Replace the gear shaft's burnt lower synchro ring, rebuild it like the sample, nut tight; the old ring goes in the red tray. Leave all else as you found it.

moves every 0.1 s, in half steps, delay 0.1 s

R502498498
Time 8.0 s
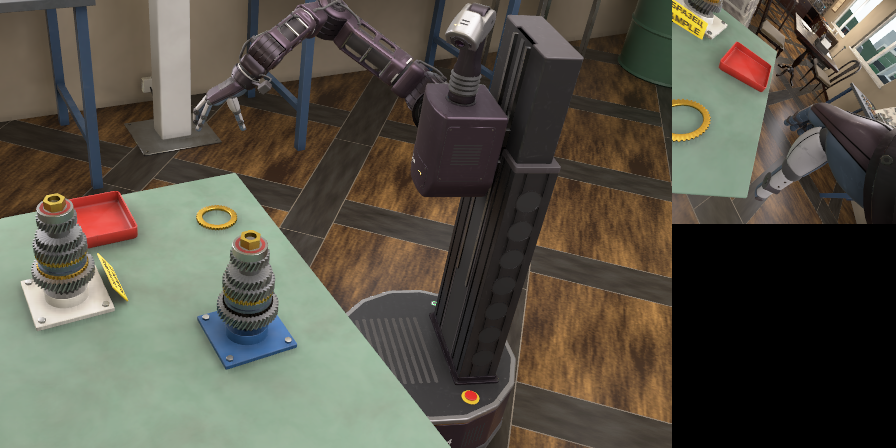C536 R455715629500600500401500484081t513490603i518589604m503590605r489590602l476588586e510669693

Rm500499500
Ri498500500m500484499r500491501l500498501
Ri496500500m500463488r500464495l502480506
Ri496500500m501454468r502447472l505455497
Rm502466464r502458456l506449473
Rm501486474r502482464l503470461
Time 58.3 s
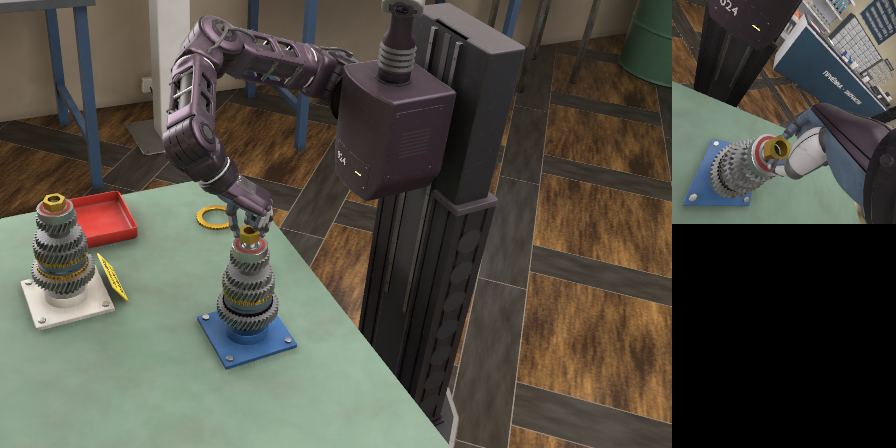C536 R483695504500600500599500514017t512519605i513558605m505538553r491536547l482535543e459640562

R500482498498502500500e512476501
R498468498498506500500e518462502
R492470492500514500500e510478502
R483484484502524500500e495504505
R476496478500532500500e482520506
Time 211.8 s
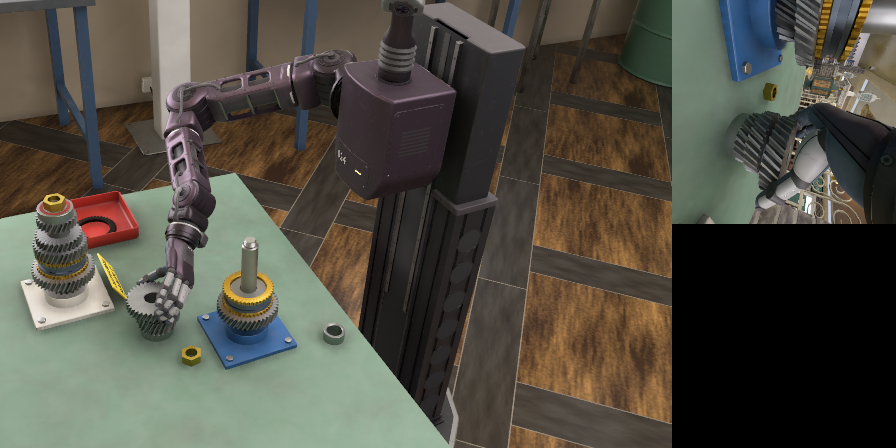C536 R442737502437561452560499420081t510483599i518592603m503586605r490583602l477582589e443693604

Rt506517505
Ri499491503m500494500
Rt506516504i499490503m500493500
Rt506517504i499489503m500492500
Rt505517505m500491501
Rt505515504i499489503m500488501
Rt505516504m501486501
hold
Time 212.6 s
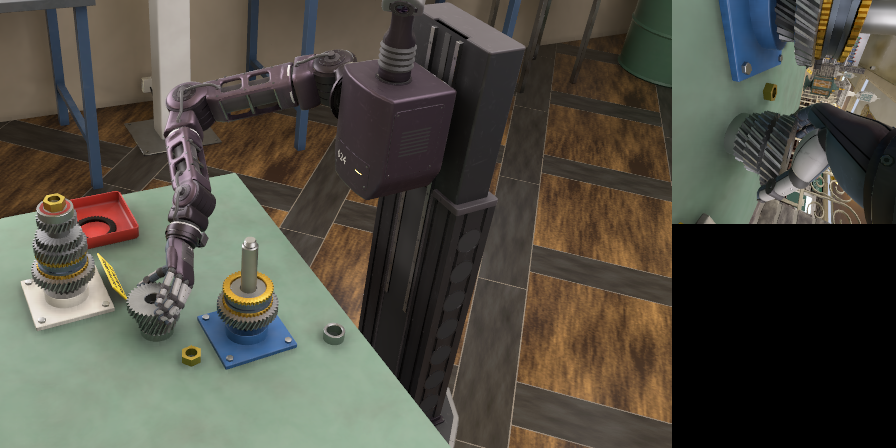C536 R442737502437561452560499420081t510489602i518591603m503588605r490583602l477582589e443692604

Rt506517503i499487504m500485500
Rt506518502i498485504m500484500
hold
Rt506518502i499482505m501482500
Rt506519502i499481505
hold
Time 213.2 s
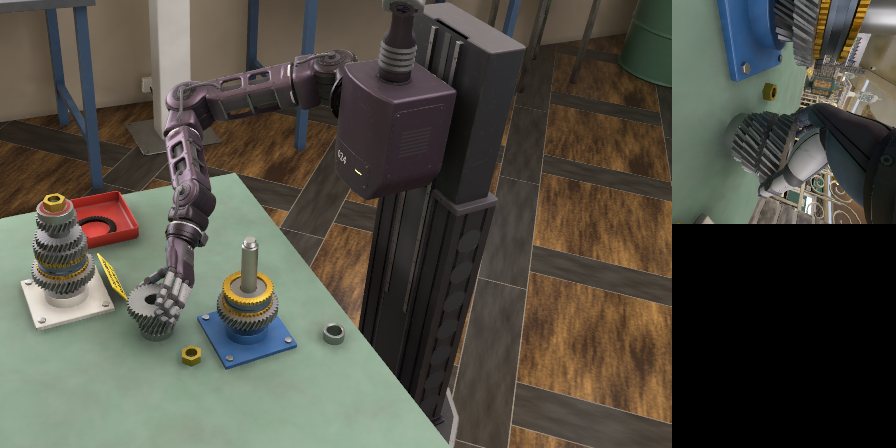C536 R442737502437561452560499420081t510492603i518593602m503589605r490583602l477582589e442692603

Rt506521502i498479505m501480500
Rt506522502
Rt506524502i498478505m501479500
hold
Rt506526502i499477505m501478500
hold
R500506500496500499500t506528501i499476505
R502504500495500505500t507530501i498475505m501477500
R502500500492500510500
R504494501491500514500t505531501i498474505m501476500
R504486501491500514500
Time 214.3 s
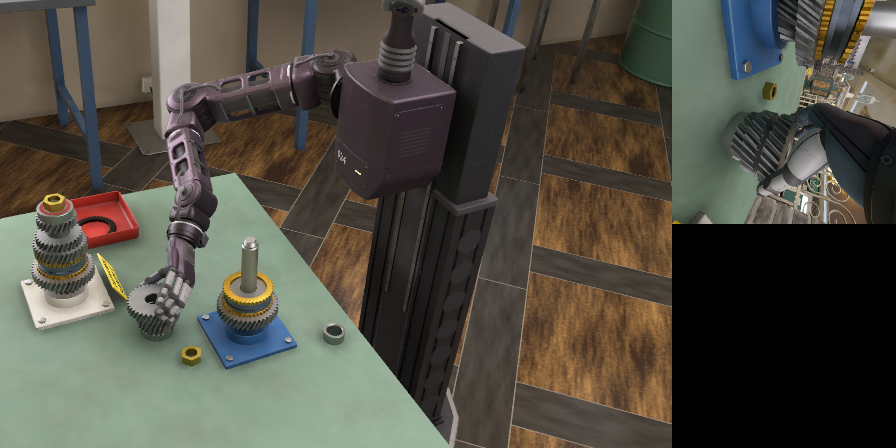C536 R442736502435558451560500420081t513493604i517592603m503588606r490583602l477582589e443694604

R504468501492500510500t500531500
R504446499t495532500i499474505
R504416499t490532500i500474505m501478499e482442500
R506394499t489532500
R506386501t488532500
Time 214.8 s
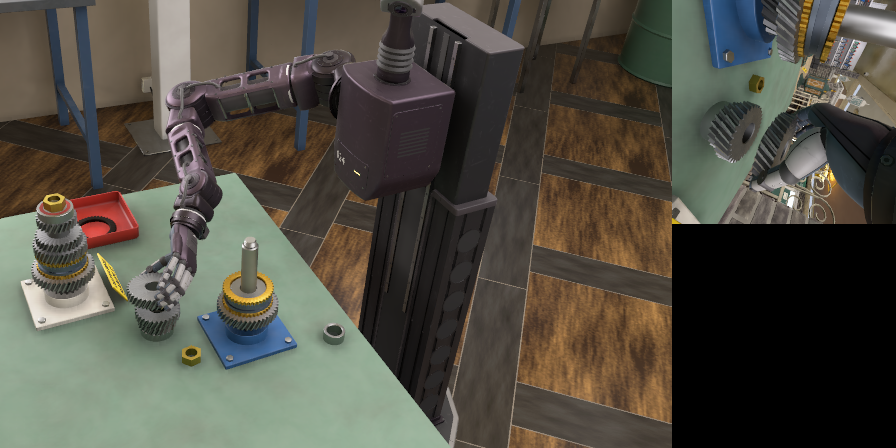C536 R442726502431551448560501420081t520493604i518592603m503587606r490583602l477582589e442690606

R506386501
R507386504500498500500t489531500m501477499
R513388507500496500500
R520394519500490502500
R532406532500482502500
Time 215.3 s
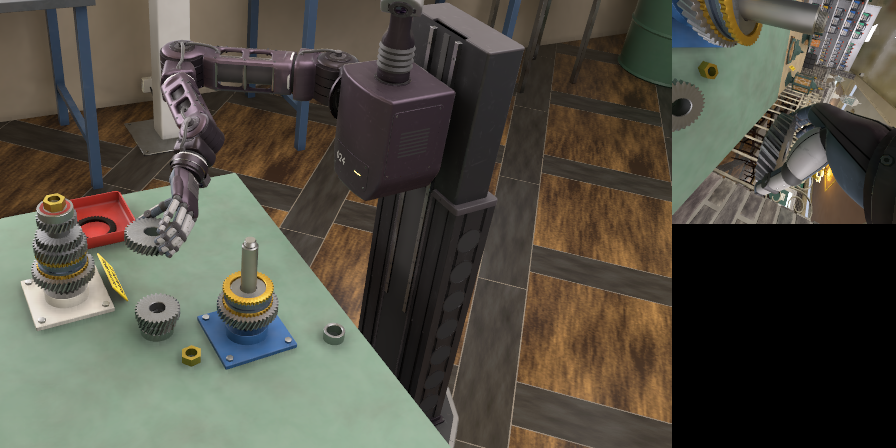C536 R444697503432551447562501421081t514492604i520591603m505589606r490583602l477582589e439668607

R547436547500474500500e515434554
R557468556500468500500t493531500i498474505m500476499e517454563
R563492551500464500500e517470555
R564506536500462500500e514474538
R566512516500462500500t496531501m499475499e510470510
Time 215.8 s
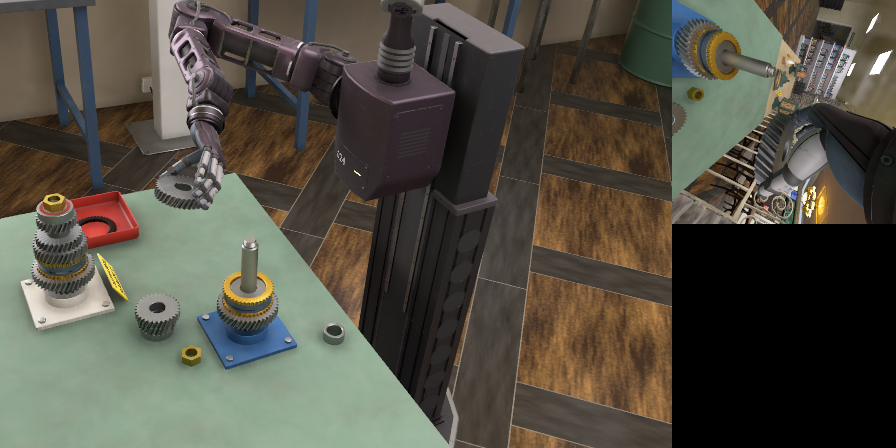C536 R456683514447550432579501439081t510492603i521590604m505588606r490583602l477582589e442653621

R568514498500462500500e508458483
R568512478500464500500e505450456
R567512463500466500500t497530501i496476504e494484441
R563512456500468500500e483534439
R558514461500468500500t498530501e479562444
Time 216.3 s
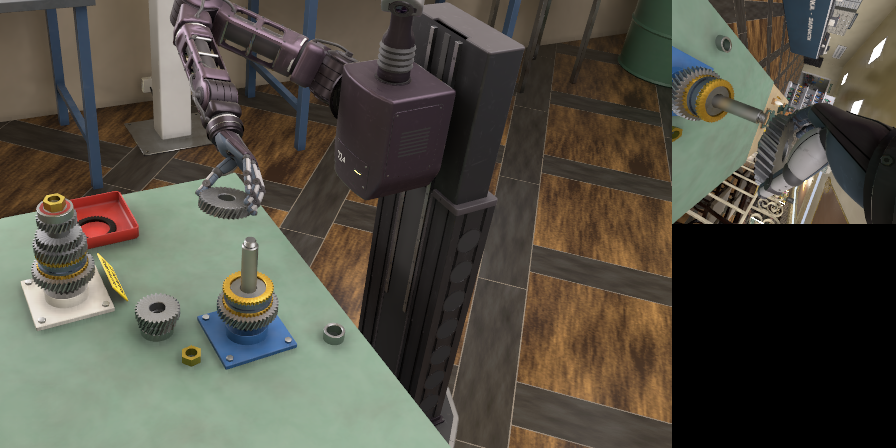C536 R474687512472550418595501469081t510492603i521590604m505588606r490583602l477582589e443645614

R542518474500476500500e484558460
R528522486498488500500
R513514495498496500500
R506502499
hold
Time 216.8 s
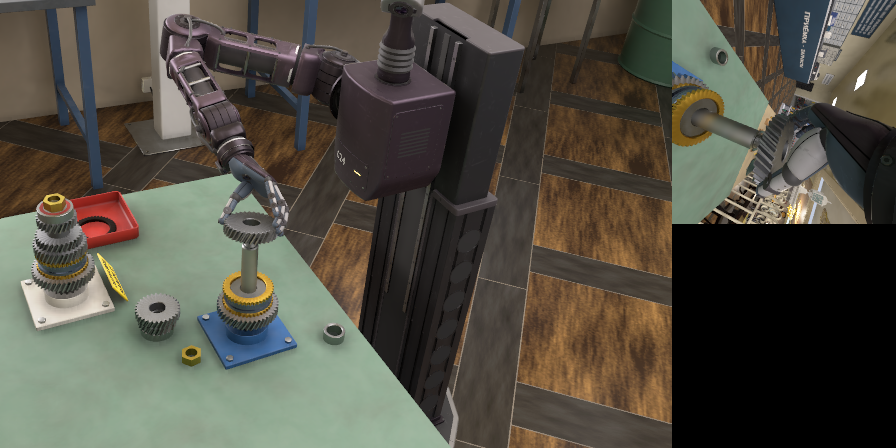C536 R483693505487550415599501486081t512492603i520590604m504588606r490583602l477582589e440656604

hold
R504498499
R505500497
R505502495
R505504495
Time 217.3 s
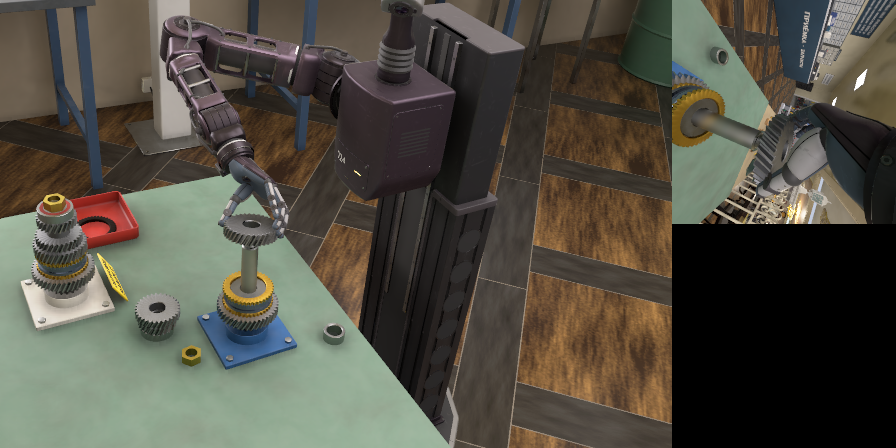C536 R483693505487550415599501486081t512492603i520590604m504588606r490583602l477582589e440657604

R505506497
R504506499
R504506501
R504506499
R504506501
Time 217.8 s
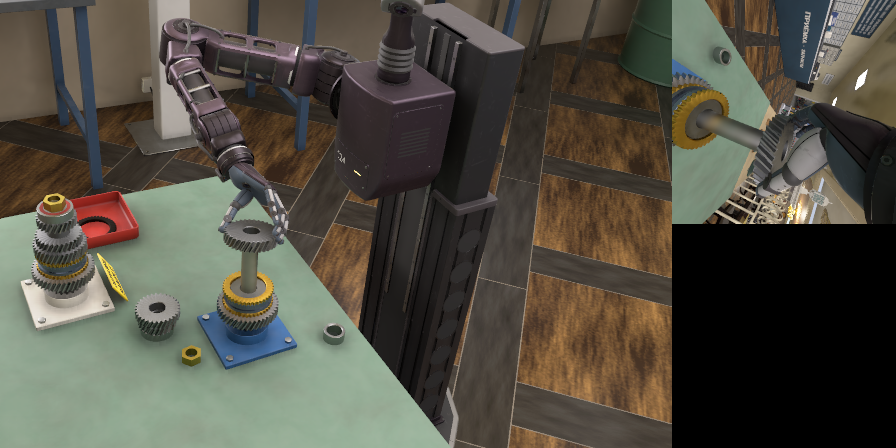C536 R484696504487551415599501486081t512492603i519590604m504588607r490583602l477582589e440658602

R504506501
R504510499
R502496500t499529501
R502494498
hold
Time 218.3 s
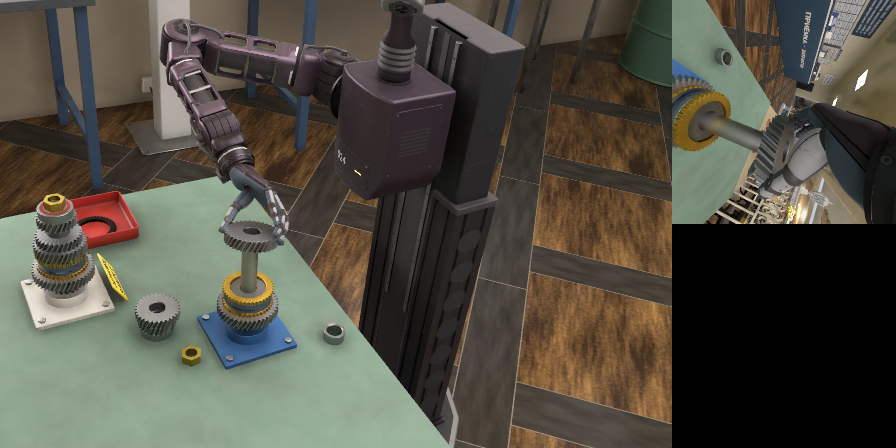C536 R484697505487551415599501486081t511492603i519590604m504588606r490583602l477582589e440658603

hold
hold
hold
R503490495
R502484490500498500500
R502484492
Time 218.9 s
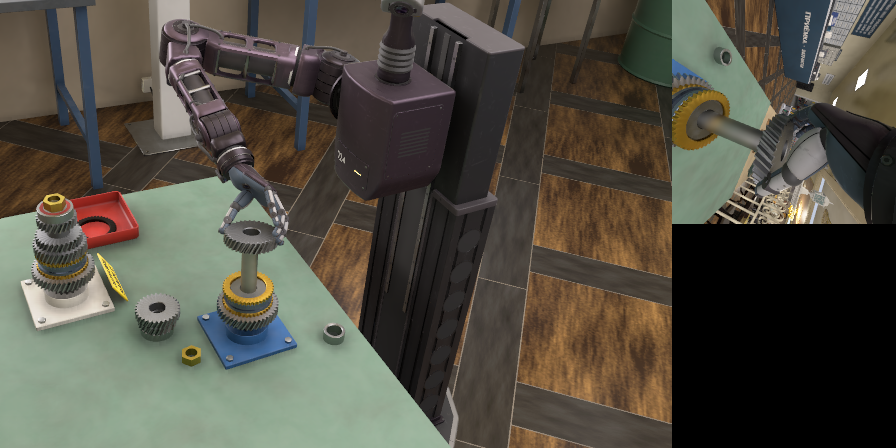C536 R484696504488551415599501486081t515491603i520590604m505587607r490583602l477582589e440658602

R503488495498500500500
hold
hold
R505496497
R505498497t492531501m499478499
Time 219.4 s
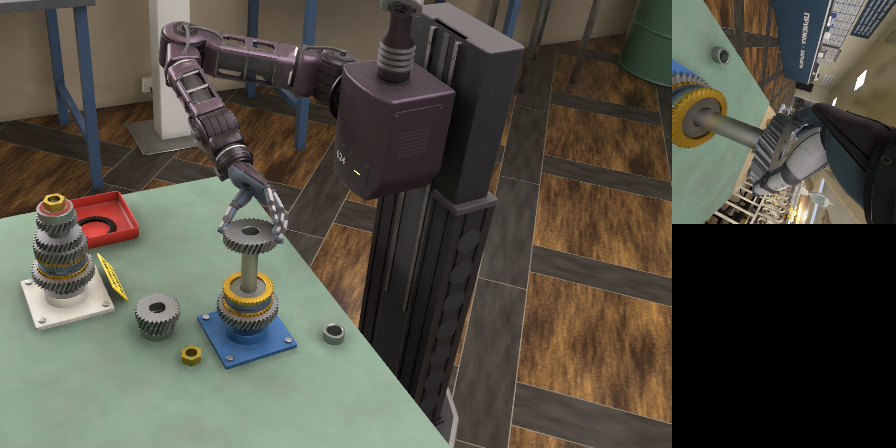C536 R483695504488551415599500487081t516491603i520589604m505587607r490583602l477582589e440659602

R503502497
R503506495
R503506495
R505508497t492531501i498477504m500477499
R503510495
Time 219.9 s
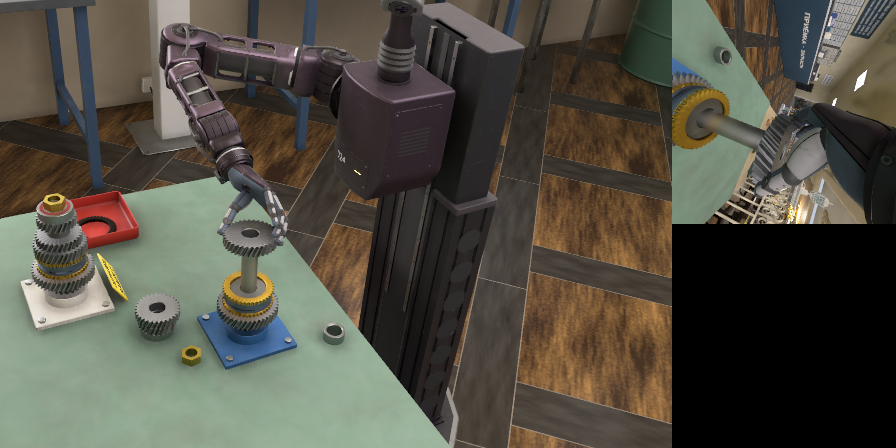C536 R484696504488551415599500486081t513491603i519590604m504587607r490583602l477582589e439660602

R503494497
hold
hold
hold
hold
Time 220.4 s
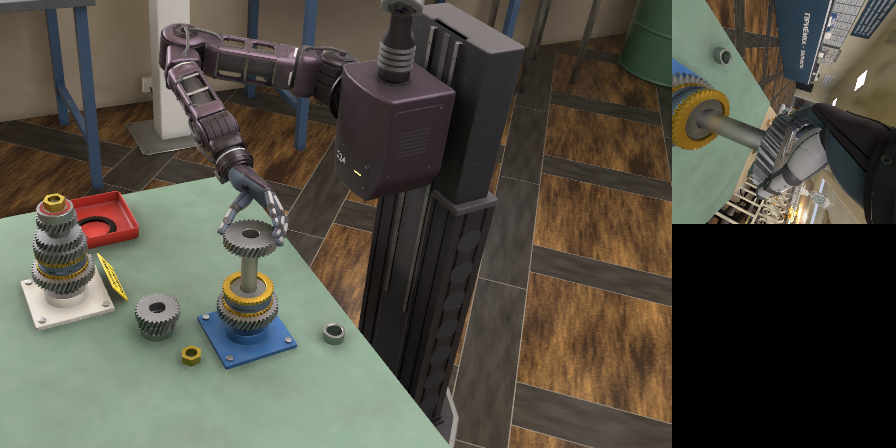C536 R484696503488551415599500487081t512491603i520589604m506587607r490583602l477582589e439660602

hold
R503492497
R502488498
R503486503
R505486507498502502500
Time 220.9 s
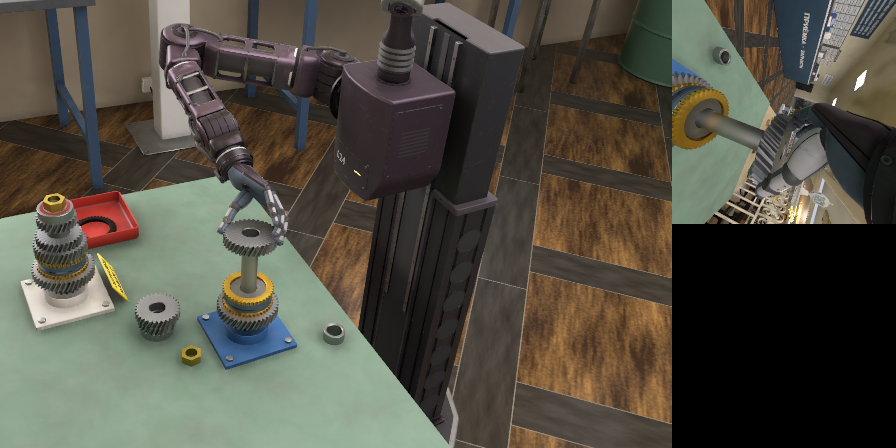C536 R484696504488551415599500487081t513491603i520589604m506587607r490583602l477582589e439660602

R505490505
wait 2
Rt496530501i498478504m499477499
hold
R504500501
R504504501
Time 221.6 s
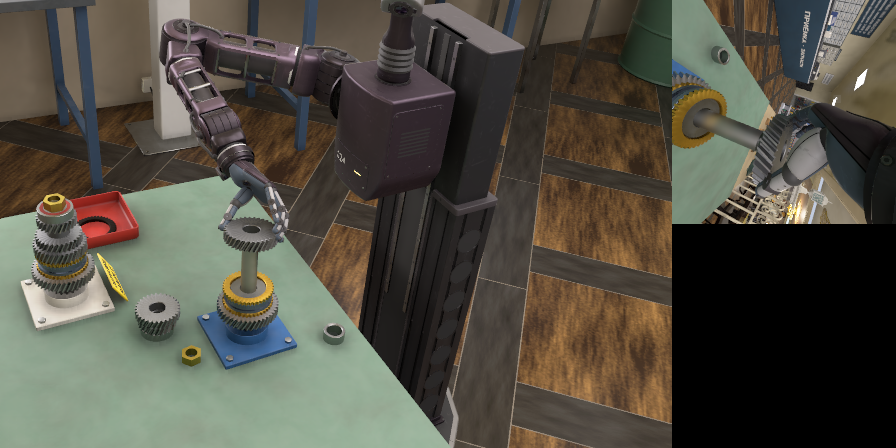C536 R484695504487550415599501486081t513491603i520589604m505587607r490583602l477582589e440658603

R504506501
R504506501
R504506501
R504508501
R504512501
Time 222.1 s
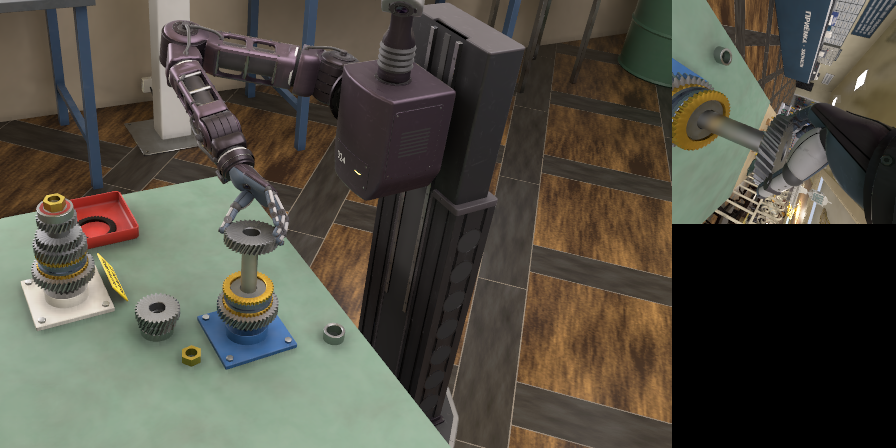C536 R484696504487550414599501486081t511491603i519590604m505587607r490583602l477582589e440659603

R502496498
hold
R500496498t503529501m499475499
hold
hold
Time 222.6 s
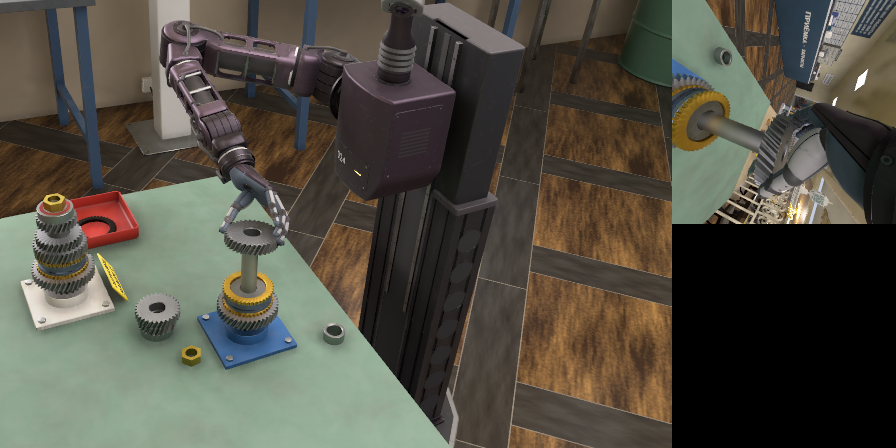C536 R484696504487550415599501486081t510492603i519590604m504588607r490583602l477582589e440659603

hold
R507492497
R509486496502498500500
R509486496
R507488497498500500500
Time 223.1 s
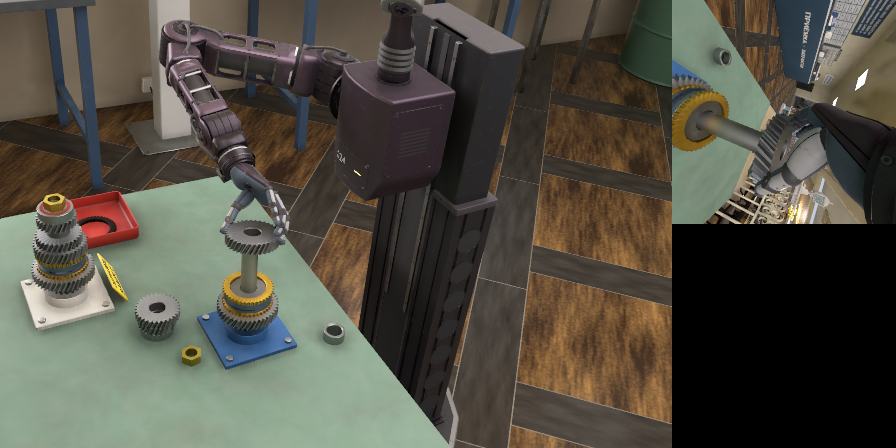C536 R484696504488551415599501486081t515492604i519590604m504587607r490583602l477582589e440659602

R506490499
Rt493530501m500477499
hold
R506498499
R506502499t492531501
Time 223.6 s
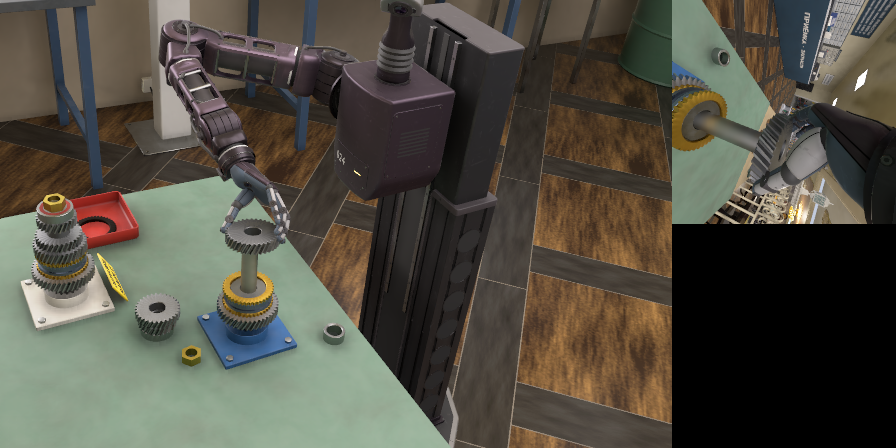C536 R484695504488551415599501486081t517491603i520590604m505587607r490583602l477582589e440658602

R506504499
R507504497
R505508497t493531501i499477504
R505510497
R504494499
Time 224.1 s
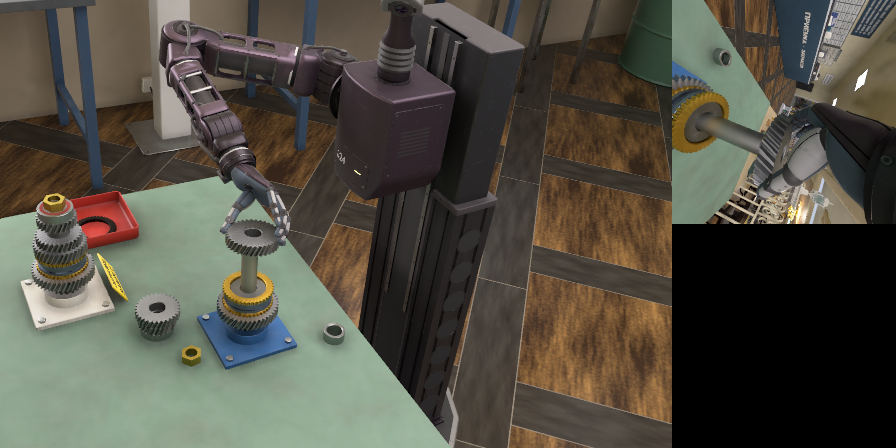C536 R485697504488551415599501486081t510491603i519589604m504587607r490583602l477582589e440659602

Rt500530502i499478504
R503494497
Rt499530502
hold
Rt500530502i497478504
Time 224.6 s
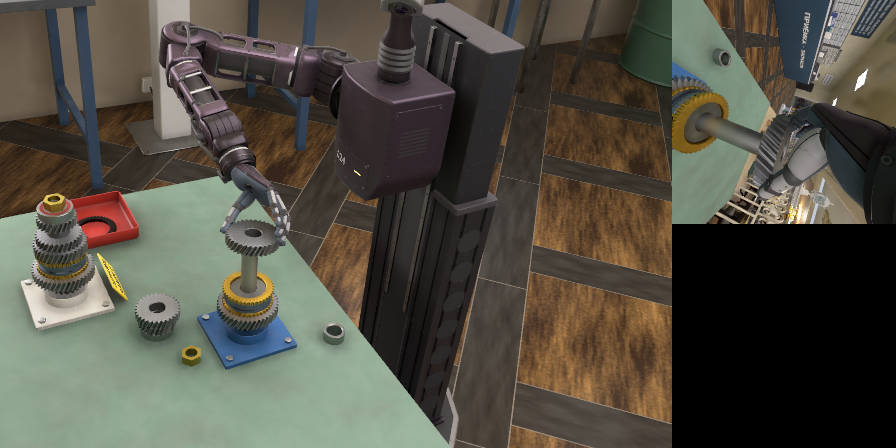C536 R485696504488551415599501486081t510491603i520589604m505587607r490583602l477582589e440659602

R505494497
R502490498
R498488498
R494488499
R494490501
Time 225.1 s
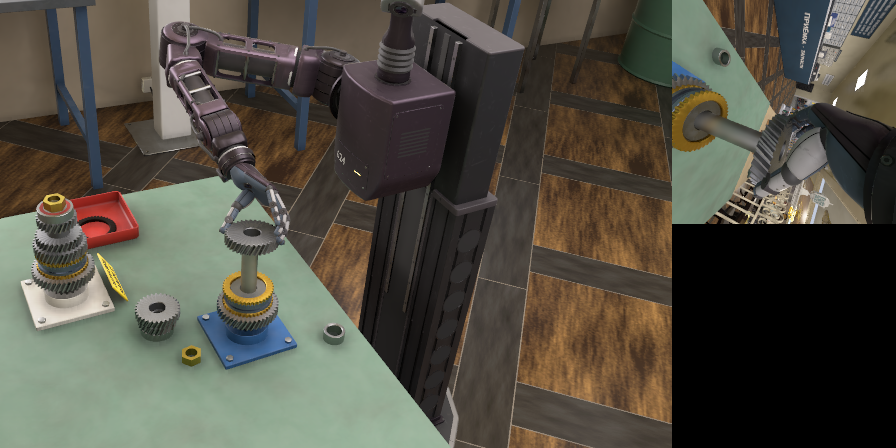C536 R484696504488551415599501486081t515490603i520589604m505586607r490583602l477582589e440660602

R498492502
hold
Rt494531501i498479504m500479499
hold
R502498498
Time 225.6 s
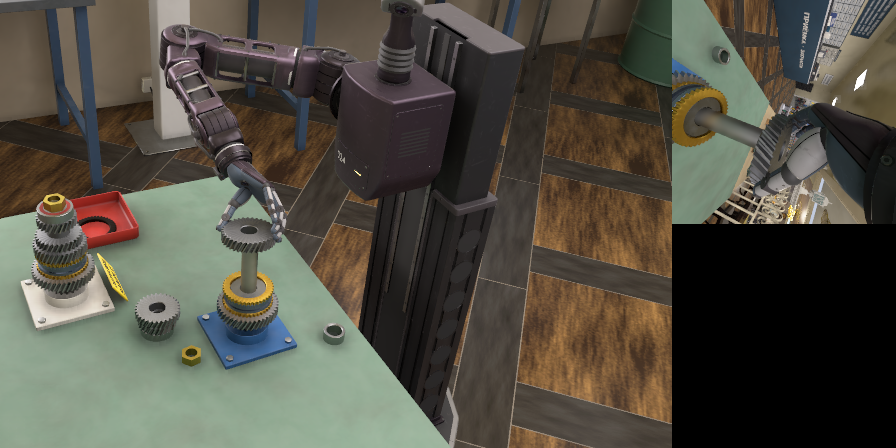C536 R483695504488551415599500486081t515490603i520589604m505586607r490583602l477582589e439661603

R502502498
R502506500
R502506500t493531501m499478499
R504506499
R504510499
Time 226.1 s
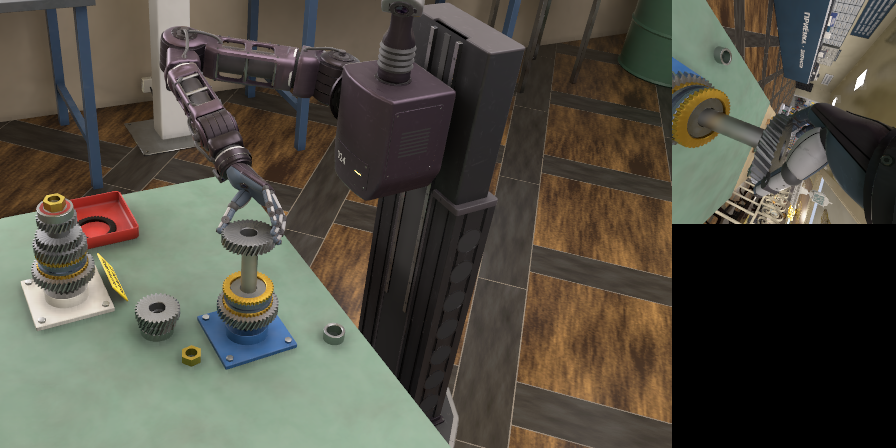C536 R483696504488551415599500486081t514491603i519589604m505587607r490583602l477582589e439662603

R502496498
hold
hold
hold
hold
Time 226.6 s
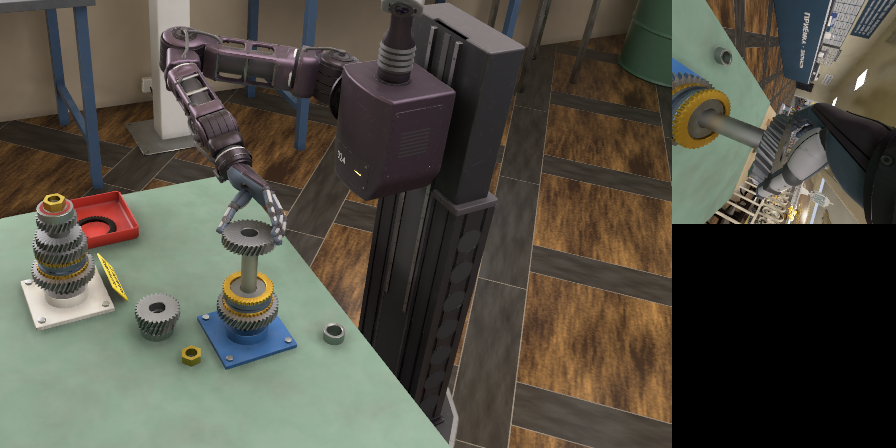C536 R483696504488551415599500486081t512491603i520589604m505587607r490583602l477582589e439662603

hold
R503492497
R503488495
R505486489
R505488487
R505492489
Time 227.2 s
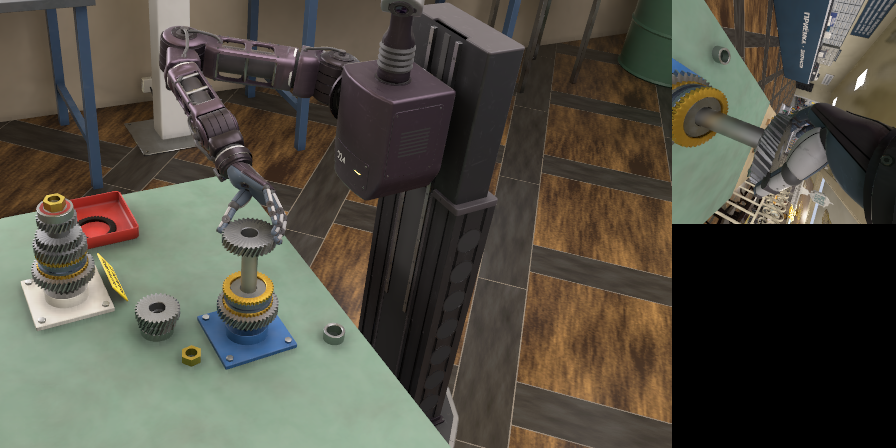C536 R483695503488551415599500486081t515491603i520589604m506587607r490583602l477582589e439661602

Rt496534500i498473504m499491498
R500506498t506540492i498460493m499485495r500488500l500492503
Rt504484500i500498498m499509499r500493500l500495502
Ri500501497
R498500502500500500500m500513501
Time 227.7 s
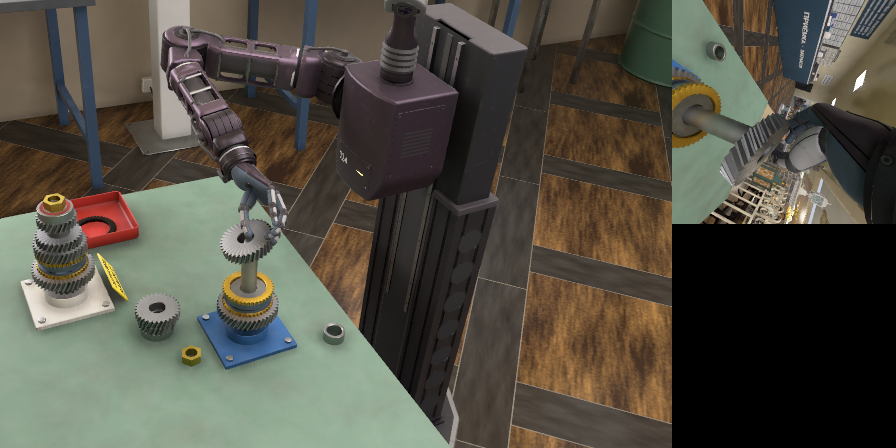C536 R485694501488550414599500487024t513531603i517573606m503563604r490575602l477575592e439661600

Rt500489499i501498499
hold
Ri501497500
Ri501497500
Ri501496501
R500506500
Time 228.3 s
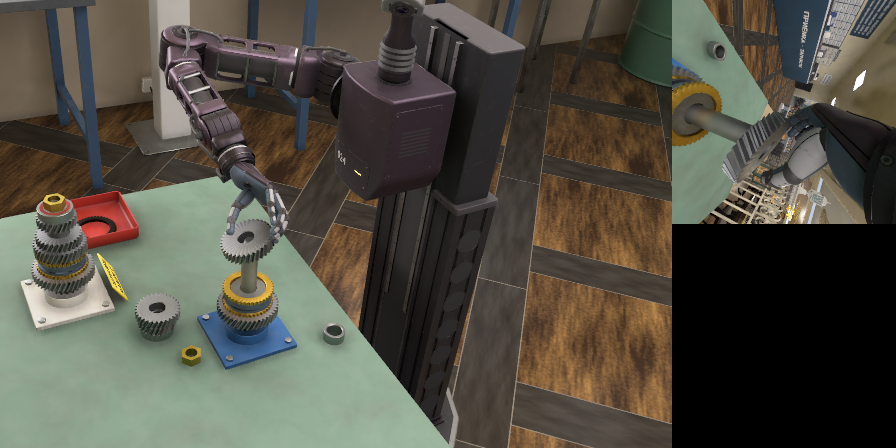C536 R484694501488550414599500486061t513503604i518577604m503575605r490576602l477575592e439660600

R500512502
R500514502i500495501
R500514502
R500514500i501493501
R498514500502500500500i502492501
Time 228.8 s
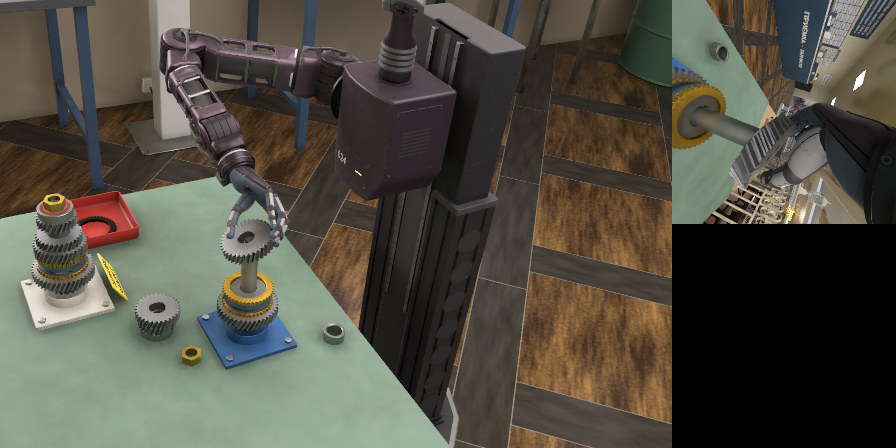C536 R484696502488550414599500487062t513503604i516579605m503576605r490576602l477576591e439662601

R498514502
R498516502i502490501
R496516501
R498500500500500500500i502489501
R498496500502500500500t504501500i503488501
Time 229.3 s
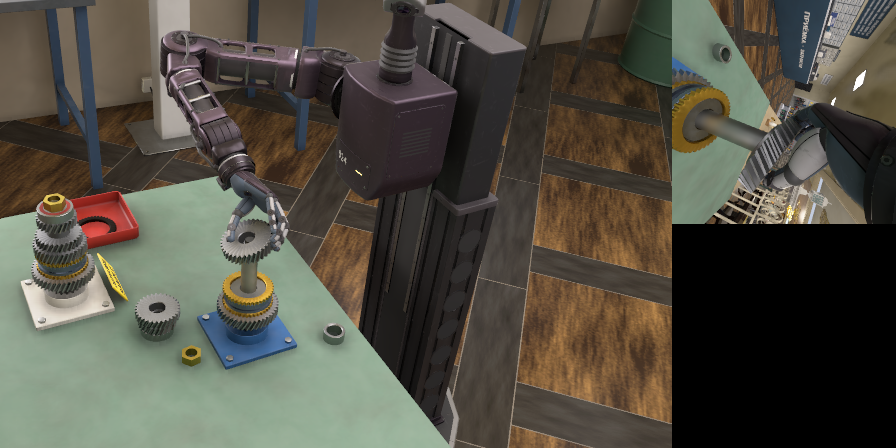C536 R485698502488550414599500486063t510502604i517580605m503576605r490576602l477576591e439663600

Ri502487501
Rt503501500i501487501
Ri500486501
Rt502501501i500486501
Ri500485500
R494500501t502502501
R489498502502500500500i499485500
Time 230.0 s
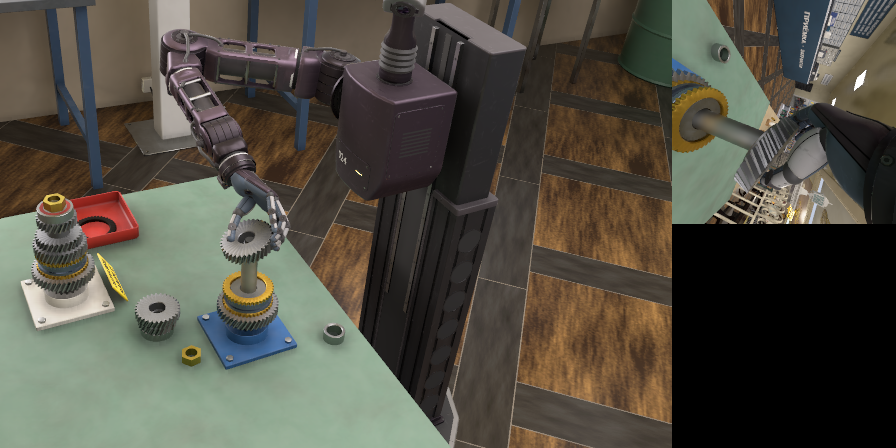C536 R485697502488550414599500486063t512502605i519578605m503576605r490576602l477576591e439663600

R489498502i499485500
Ri499483500
Ri499482500
hold
Rt500501499i499481500
R491504502i499480500
R491508502
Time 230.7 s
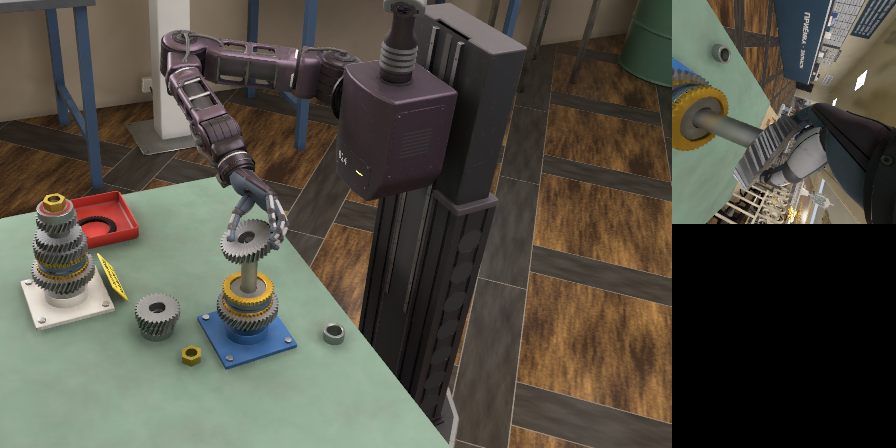C536 R485697502488551415599500487061t513504605i518579605m503576605r490576602l477576591e439663600

R491510502i500479500
R492514500i500478499
R492516500
R489518502i501478499
R496500499500500500500t504501501i502478499
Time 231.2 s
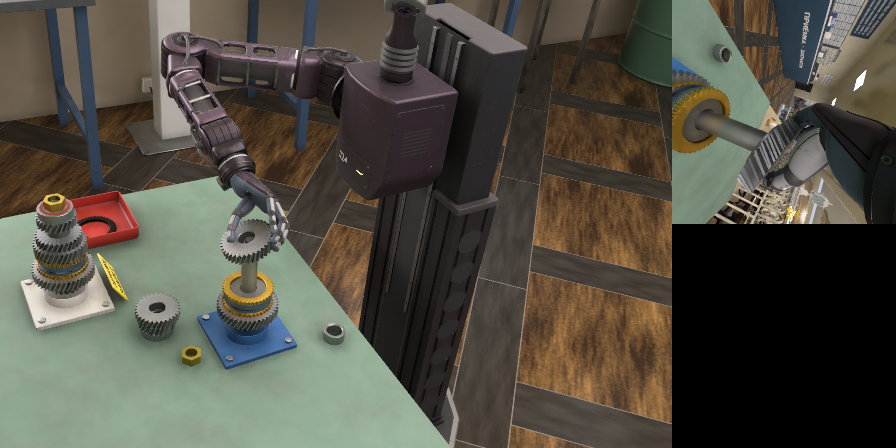C536 R485699502488551415599500487061t509503604i517576605m503576605r490576602l477576591e439664600

Rt508501501i500483499
Rt508501501i498486500
Rt507502501i498488500
Rt507503501i498489500
Rt508503501i497490500
Ri497490500
R495504497i497491500
R495510497498500500500t508503500i496491500
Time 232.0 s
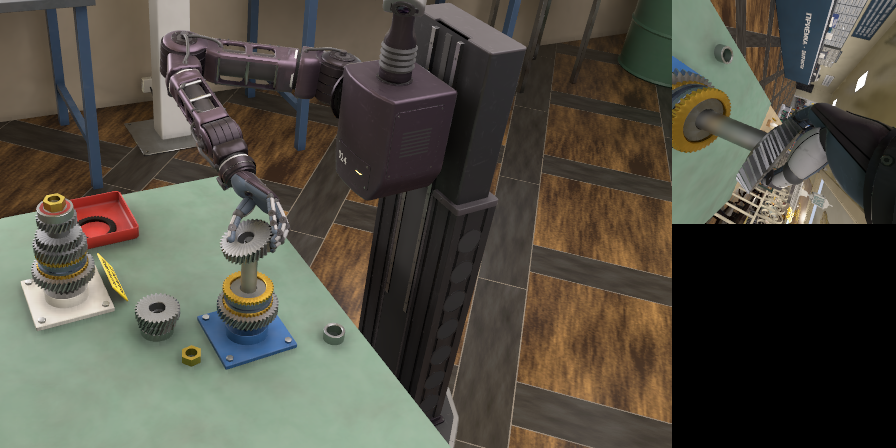C536 R485698502488550414599501487059t511502605i520572606m503576605r490576602l477576591e439663600

R495512497i496492500
R495514497500502500500t509504500i496492500
R495516497t511504501i497493500
R498502498500500500500t512504501i498493500
R497500497500500498500t513504501i499494500
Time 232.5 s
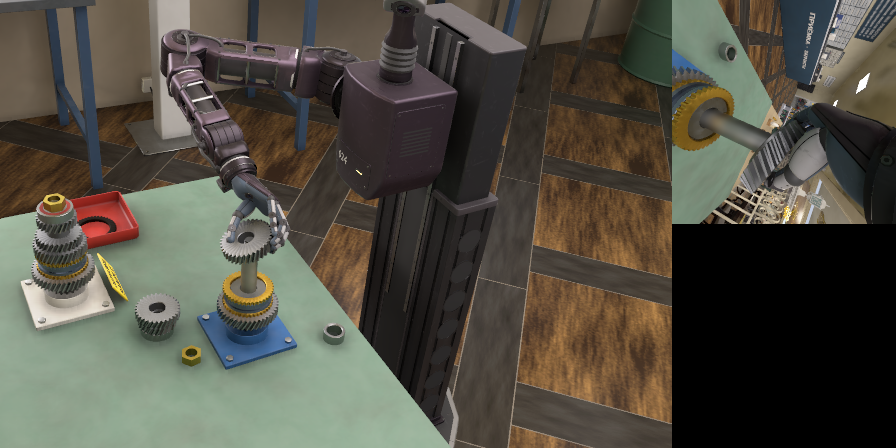C536 R485699502487548413599503487060t508502604i516572606m503577605r490576602l477576591e439663600

Rt514504500i499495500m501498500
R497502497
Rt513504500i499495500
Rt513504500
Ri499495500m500497500
R497502495501504496500t514504500i498496500
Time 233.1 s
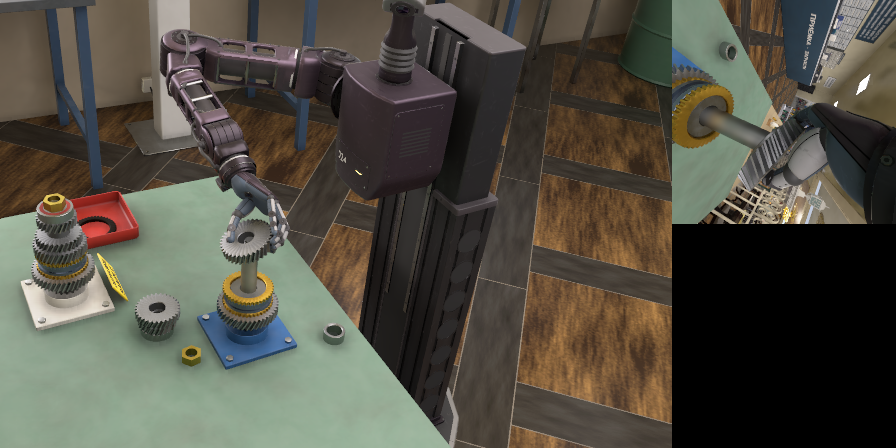C536 R485699502487548413599504487060t511503604i518574605m504577605r490576602l477576591e439663600

R497500495i498496501
R497498495t514503501m500496500
R497500495501502496500
hold
Ri497493500
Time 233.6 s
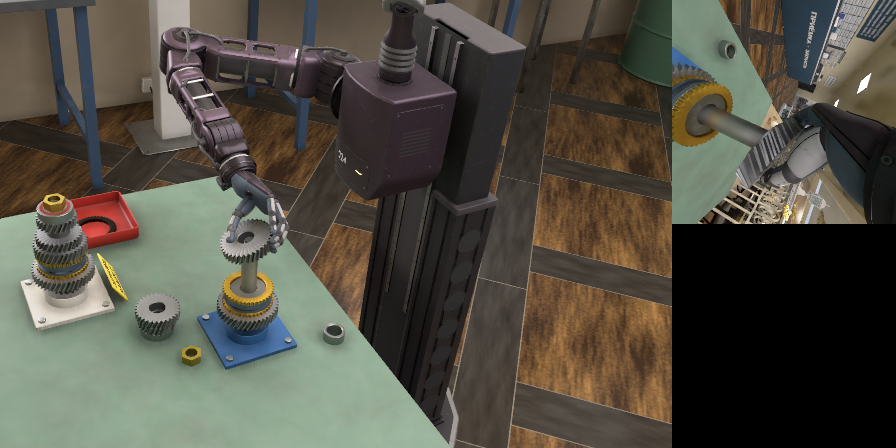C536 R484698501486548413599504486061t514504605i519577606m504576605r490576602l477576591e439661600

Rt511503500m499497500
R497506495i497493500
R497510495
R497514497501502496500t510502499m500497500
R497518495i497493500
R497520495
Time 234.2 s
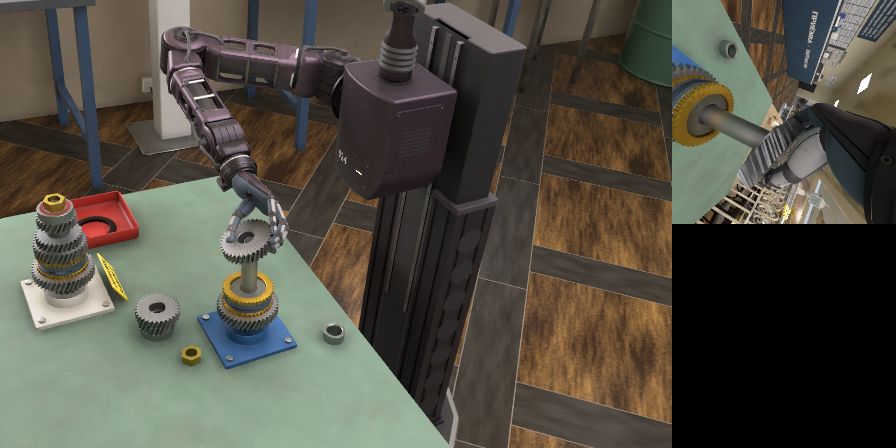C536 R484699502485547413599505486060t512503604i517576605m502576605r490576602l477576591e439661600

R497522495m501497500
R497500495502500498500
Rt516503501
R497502495501502496500i500496501
Rt513503500m501496499
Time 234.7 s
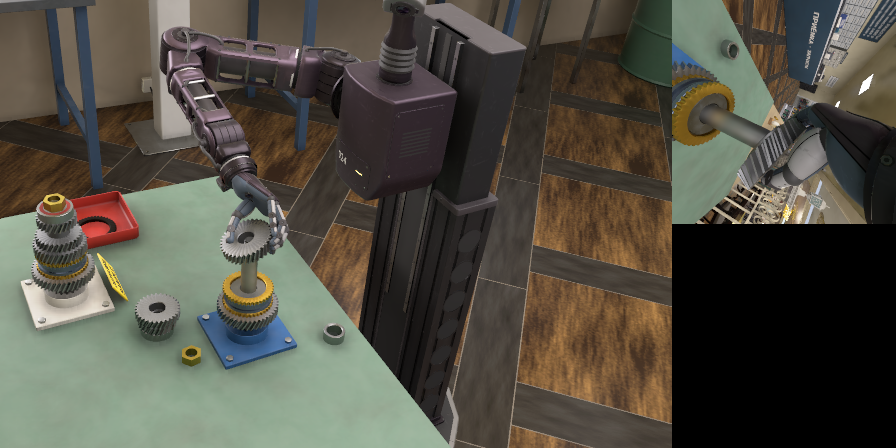C536 R484699501485547413599506486060t512503604i517574605m503576606r490576602l477576591e440661599

R498504498i498496500
Ri498495500
R497504497501502494500
R495500497i498496500
R495498495501500494500
hold
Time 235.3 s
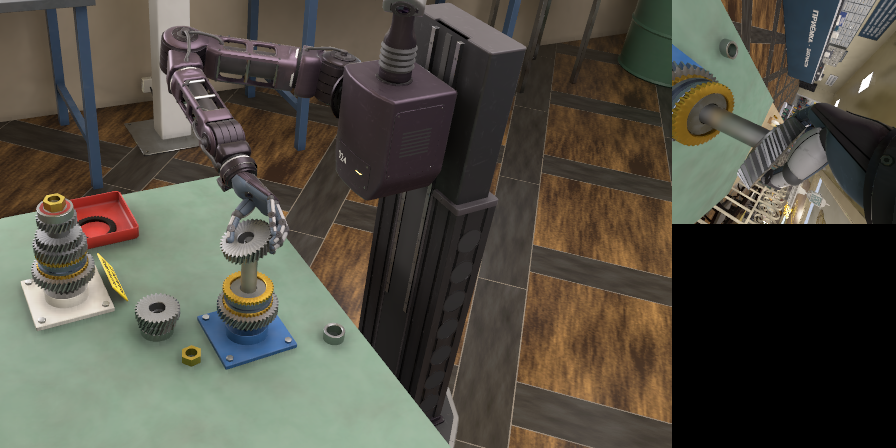C536 R484698501485547413599505485060t513504604i518576605m504576605r490576602l477576591e440661599

Rt512502501
Rt511501501
Ri496494501m499495500
R497504497t510501500i496493501
R497508497t509501500
R497512497
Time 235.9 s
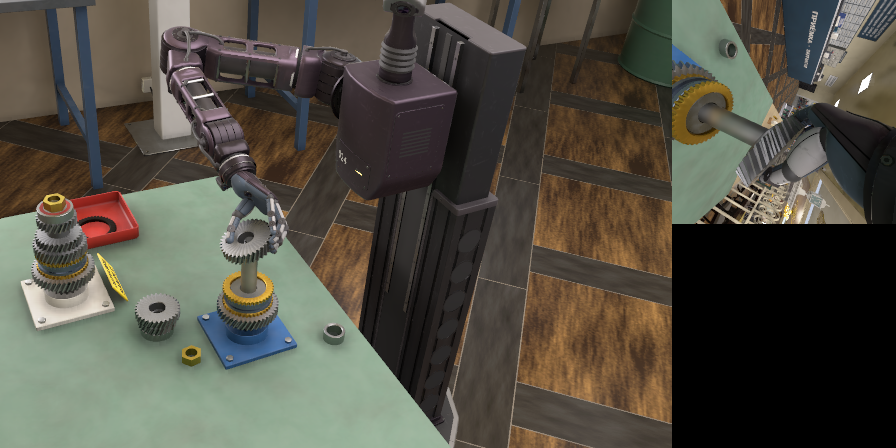C536 R484698501485548413599505486061t515503605i518578605m503576605r490576602l477576591e439661599

R497516497i496492500
R497518495t510501499i497492500
R495522495i498492500
R495524495
R497500495502500498500m502495500
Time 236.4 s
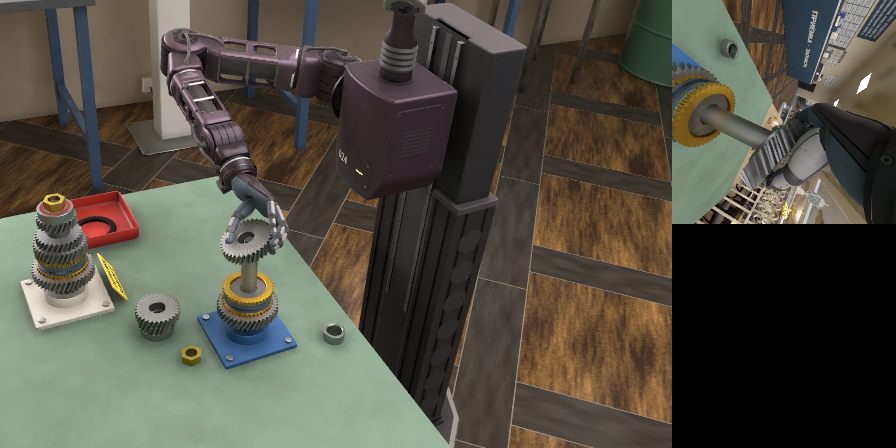C536 R484699501485547413599504486061t509502604i515575605m502576605r490576602l477576591e439662599

Rt515502500
R497500495501500496500t514503501
Ri499495501m501495500
R497504497
Rt512503500i498495501
R495504497502502492500
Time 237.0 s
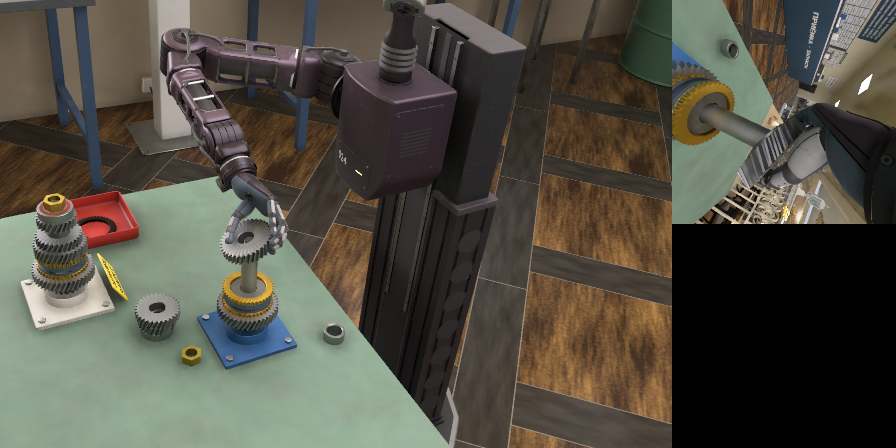C536 R484699501485547413599505486061t513502605i518575606m504576605r490576602l477576591e439662599

R493502496i498494500
R493500496
R493500496t511503500m499494499
hold
hold
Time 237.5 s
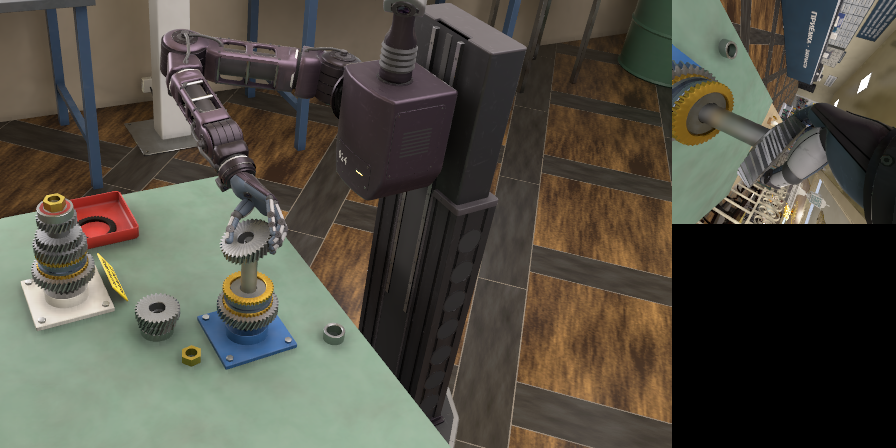C536 R484698501486548413599504486061t514503604i519577605m504576606r490576602l477576591e439663600

R495502497i497492500
R495506497t510502500i496492500
R495510497i496492500
R495514497t510502500
R495518497501502494500i497492501
R495520497t511502501
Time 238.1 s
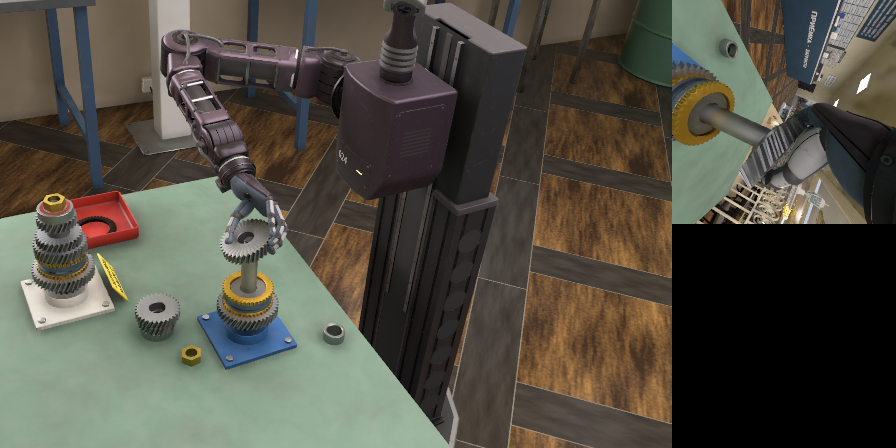C536 R484699501486547413599504486061t512503604i517576605m503576605r490576602l477576591e439663600

R497502497500500500500t512503501
R495500497502500498500
Rm502494499
R495504497i499492500
hold
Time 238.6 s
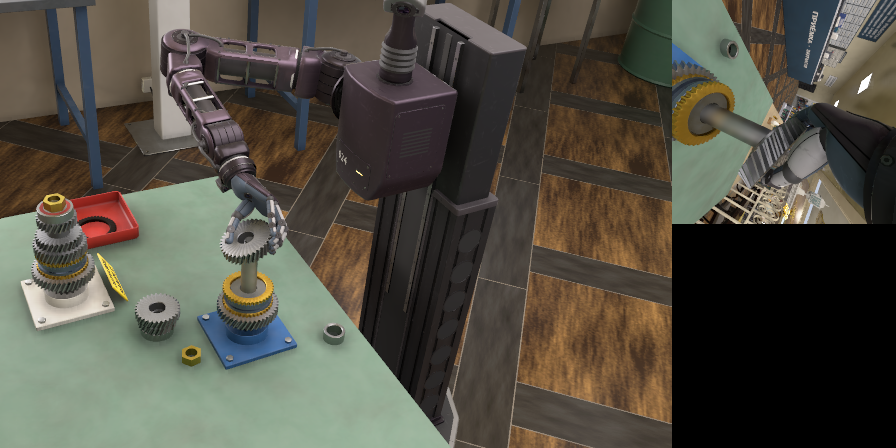C536 R484699501485547413599505486061t512503605i517576605m503576605r490576602l477576591e439663600

Rm502494500
R495506497501502494500
R493508496i498493501m501493500
R495514497499502496500
R495518497498502500500
R495522497
